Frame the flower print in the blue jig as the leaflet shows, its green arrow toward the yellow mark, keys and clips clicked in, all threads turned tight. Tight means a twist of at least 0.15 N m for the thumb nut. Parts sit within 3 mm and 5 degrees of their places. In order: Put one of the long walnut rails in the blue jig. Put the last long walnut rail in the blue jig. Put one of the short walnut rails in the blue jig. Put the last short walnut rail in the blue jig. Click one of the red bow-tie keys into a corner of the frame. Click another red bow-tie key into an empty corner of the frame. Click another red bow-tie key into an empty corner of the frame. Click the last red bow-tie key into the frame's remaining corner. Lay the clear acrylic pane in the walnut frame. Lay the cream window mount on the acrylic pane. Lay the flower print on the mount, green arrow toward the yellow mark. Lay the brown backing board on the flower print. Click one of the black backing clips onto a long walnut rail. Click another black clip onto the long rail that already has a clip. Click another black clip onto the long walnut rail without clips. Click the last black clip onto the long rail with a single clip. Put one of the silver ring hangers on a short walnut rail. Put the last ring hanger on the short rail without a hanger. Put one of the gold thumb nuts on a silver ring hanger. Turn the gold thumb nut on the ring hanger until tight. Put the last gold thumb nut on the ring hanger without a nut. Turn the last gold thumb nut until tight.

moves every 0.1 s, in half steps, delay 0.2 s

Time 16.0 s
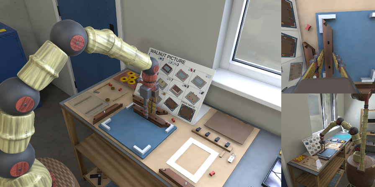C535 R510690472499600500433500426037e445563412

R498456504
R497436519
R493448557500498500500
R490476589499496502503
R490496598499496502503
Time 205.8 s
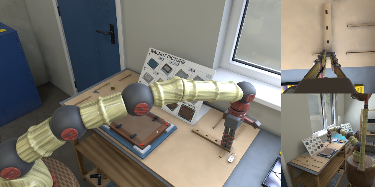C535 R597692422499600500568501574013e496608393

R469418516501526498500
R443450527500546500500
R428478539499564502500
R420490547499574502500
R416498549501578503500
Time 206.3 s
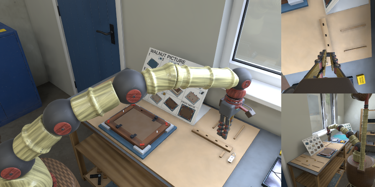C535 R589678426500600500583500555013e490596394

R416494549502578501500
R415494547500578500500
R415494547500578500500
R415496548501578503500
R417496547501580503500
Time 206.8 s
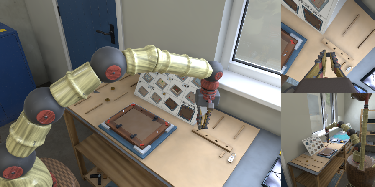C535 R567678439500600500599500487013e475579398

R417496547502580501500
R415496548500578500500
R415494548499578502500
R417496547501578503500
R419496548502580501500
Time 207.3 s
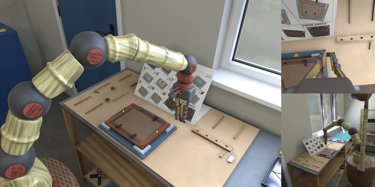C535 R545678452501600500565499424013e461568402

R417496547502580501500
R415496547502578501500
R417496547501578503500
R417496547501580503500
R420496547499578502500
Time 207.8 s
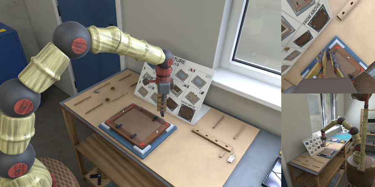C535 R523678465501600500498500400013e449562406

R427496541500570500500
R437496535502560501500
R455504522502542501500
R476510512502524501500
R488516505502512501500
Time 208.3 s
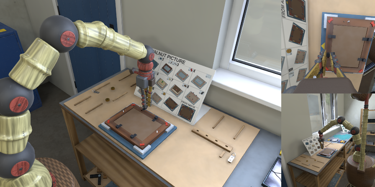C535 R504678476500600499439500421013e440559410

R497516501
R499510497
R500504496
hold
hold
